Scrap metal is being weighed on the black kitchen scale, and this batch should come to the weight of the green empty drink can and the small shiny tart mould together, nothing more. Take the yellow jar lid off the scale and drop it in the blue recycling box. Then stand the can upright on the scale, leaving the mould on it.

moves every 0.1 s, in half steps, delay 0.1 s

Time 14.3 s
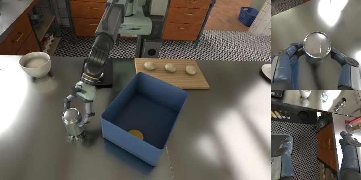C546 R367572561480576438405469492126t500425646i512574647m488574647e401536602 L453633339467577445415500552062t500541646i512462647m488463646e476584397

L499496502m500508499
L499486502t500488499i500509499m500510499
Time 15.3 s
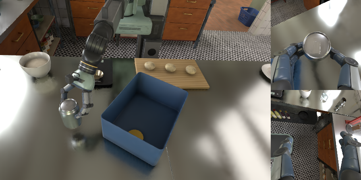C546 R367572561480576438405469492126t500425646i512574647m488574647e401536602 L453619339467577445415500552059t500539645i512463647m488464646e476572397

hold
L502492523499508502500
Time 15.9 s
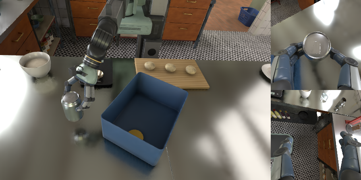C546 R367572561480576438405469492126t500425646i512574647m488574647e401536602 L454617347460577450422500562059t500539645i512463647m488464646e479571402

L509484600500542500500
L509486603500544500500
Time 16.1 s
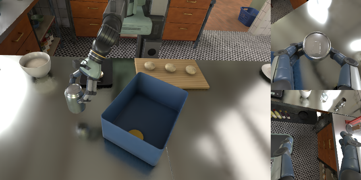C546 R367572561480576438405469492126t500425646i512574647m488574647e401536602 L454616356454576455430500572059t500539645i512463647m488464646e483570407

L511488604500544500500
L510490606500544500500
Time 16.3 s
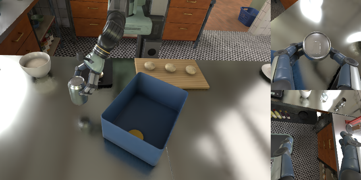C546 R367572561480576438405469492126t500425646i512574647m488574647e401536602 L455615366448576461441501580059t500539645i512463647m488464646e486569413

L510490606500544500500
L508492604503544500500
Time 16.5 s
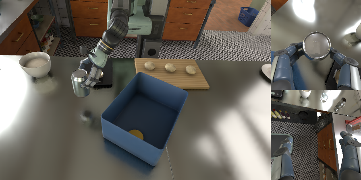C546 R367572561480576438405469492126t500425646i512574647m488574647e401536602 L456614375444576468452501588059t500539645i512463647m488464646e489568418

L509494603503544500500
L508494604503544500500
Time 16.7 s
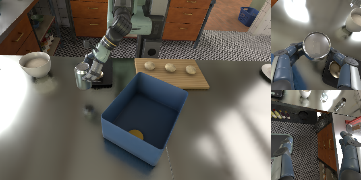C546 R367572561480576438405469492126t500425646i512574647m488574647e401536602 L457614385440576476464501593059t500539645i512463647m488464646e492568423

L510496606500546500500
L510498606500546500500
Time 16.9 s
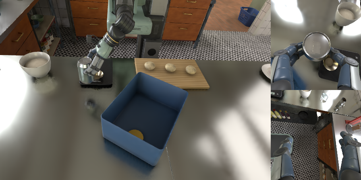C546 R367572561480576438405469492126t500425646i512574647m488574647e401536602 L457613395437576485477501597059t500539645i512463647m488464646e494568428

L508502604501544498500
L507504603503544500500
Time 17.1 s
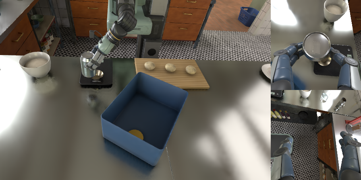C546 R367572561480576438405469492126t500425646i512574647m488574647e401536602 L458613404436576493491501600059t500539645i512463647m488464646e495568432

L508508602503544500500
L508514602503544500500
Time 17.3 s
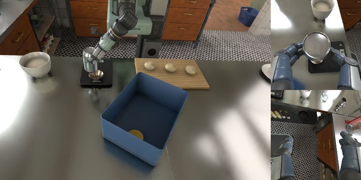C546 R367572561480576438405469492126t500425646i512574647m488574647e401536602 L459614414436576502505501600059t500539645i512463647m488464646e496568436

L509522597501542498500
L506536579501536498500
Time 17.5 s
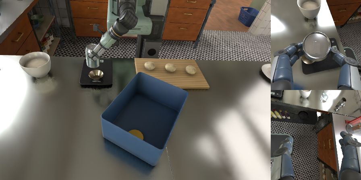C546 R367572561480576438405469492126t500425646i512574647m488574647e401536602 L460615423436576511518501598059t500539645i512463647m488464646e496569440

L503548558500526500500
L501552533500516500500
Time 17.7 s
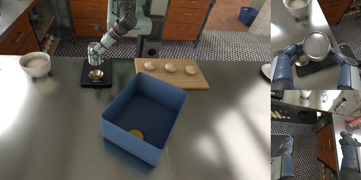C546 R367572561480576438405469492126t500425646i512574647m488574647e401536602 L460619430438577518529501596059t500539645i512463647m488464646e496571444

L500550516
L499540504501502498500
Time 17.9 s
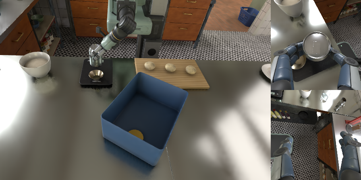C546 R367572561480576438405469492126t500425646i512574647m488574647e401536602 L460624433439576521533501594059t500539645i512463647m488464646e496575445

L500530500
hold
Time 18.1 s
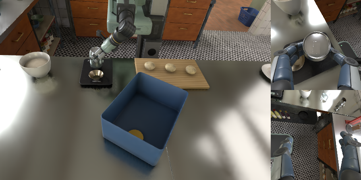C546 R367572561480576438405469492126t500425646i512574647m488574647e401536602 L460628433439576521533500594059t500539645i512463647m488464646e495578445

L500506500
hold
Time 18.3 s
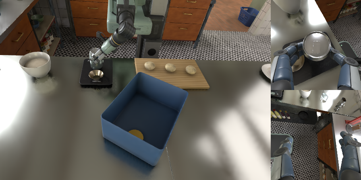C546 R367572561480576438405469492126t500425646i512574647m488574647e401536602 L460629433439576521533500594059t500539645i512463647m488464646e495580445

hold
Lt500491499i500507499m500507499
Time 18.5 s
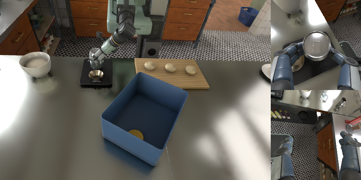C546 R367572561480576438405469492126t500425646i512574647m488574647e401536602 L460629433439576521533500594059t500539645i512463647m488464646e495580445

Lt500497500i500502500m500502500
Lt500501500i500499500m500499500
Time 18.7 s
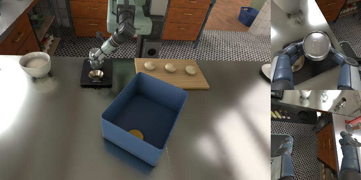C546 R367572561480576438405469492126t500425646i512574647m488574647e401536602 L460629433439576521533500594059t500539645i512463647m488464646e495580445

Lt500503500i500497500m500497500
Lt500505500i500495500m500495500
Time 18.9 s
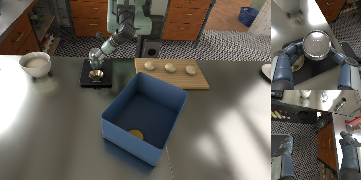C546 R367572561480576438405469492126t500425646i512574647m488574647e401536602 L460629433439577521533500594062t500541646i512461647m488463646e495580445

L499498502t500509500i500490500m500490500
Lt500506500i500493500
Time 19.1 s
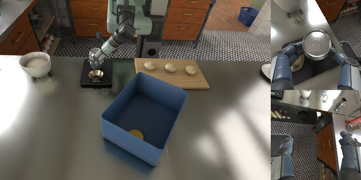C546 R367572561480576438405469492126t500425646i512574647m488574647e401536602 L460629433439577521533500594067t500544646i512459647m488460647e495580445

hold
L500496500t500505500i500495500m500494500
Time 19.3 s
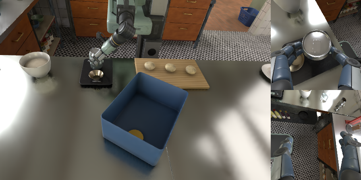C546 R367572561480576438405469492126t500425646i512574647m488574647e401536602 L460629433439577521533500594077t500548646i512453647m488454647e495580445

L503484500t500516500i500484500m500483500
L506468500
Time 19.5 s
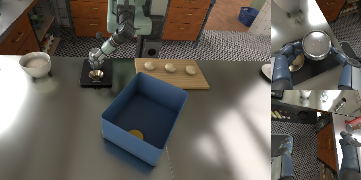C546 R367572561480576438405469492126t500425646i512574647m488574647e401536602 L461629433439577521533500594083t500551646i512451647m488451647e495580445

L510450498
L512434495
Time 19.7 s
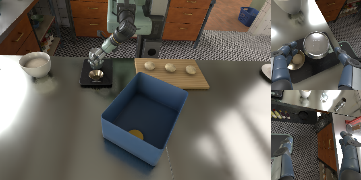C546 R367572561480576438405469492126t500425646i512574647m488574647e401536602 L461626433439577521533500594106t500562646i512439647m488439647e496578445

L513418490m500499500
L515406486
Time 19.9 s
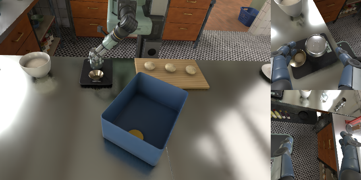C546 R367572561480576438405469492126t500425646i512574647m488574647e401536602 L463620432439577521533500594109t500564646i512438647m488437647e497574445

L512402476
L510400467497498500500
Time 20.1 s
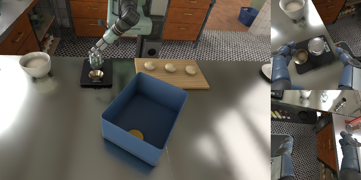C546 R367572561480576438405469492126t500425646i512574647m488574647e401536602 L464611431440577521533500594110t500564646i512438647m488437647e498567443

L506406463493494502500
L503414463490492502500
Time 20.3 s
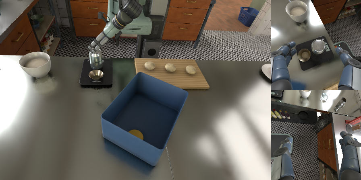C546 R367572561480576438405469492126t500425646i512574647m488574647e401536602 L465602427440577520532501595110t500564646i512438647m488437647e499560441

L502428467490492502500
L501442474493494502500
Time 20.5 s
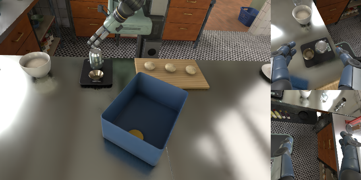C546 R367572561480576438405469492126t500425646i512574647m488574647e401536602 L465595424439577516530504595110t500564646i512438647m488437647e500554439

L500464484496496502500
hold
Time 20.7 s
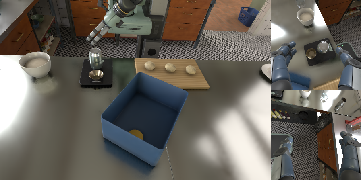C546 R367572561480576438405469492126t500425646i512574647m488574647e401536602 L466590422438577513528507596110t500564646i512438647m488437647e500549438

hold
hold
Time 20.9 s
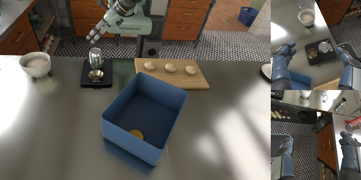C546 R367572561480576438405469492126t500425646i512574647m488574647e401536602 L466589421438577512528507596110t500564646i512438647m488437647e500548438

hold
hold
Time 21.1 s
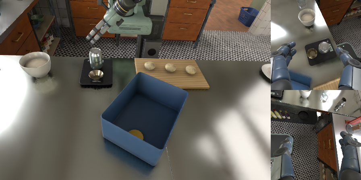C546 R367572561480576438405469492126t500425646i512574647m488574647e401536602 L466589421438577512527507596110t500564646i512438647m488437647e500548438

hold
hold
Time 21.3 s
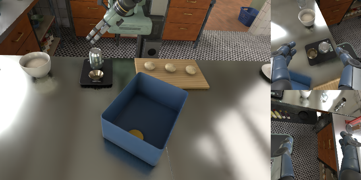C546 R367572561480576438405469492126t500425646i512574647m488574647e401536602 L466589421438577512527507596110t500564646i512438647m488437647e500548438

hold
hold
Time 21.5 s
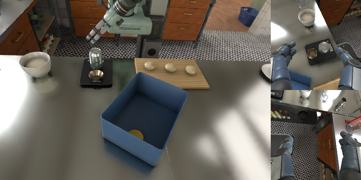C546 R367572561480576438405469492126t500425646i512574647m488574647e401536602 L466589421438577512527507596110t500564646i512438647m488437647e500548438

done
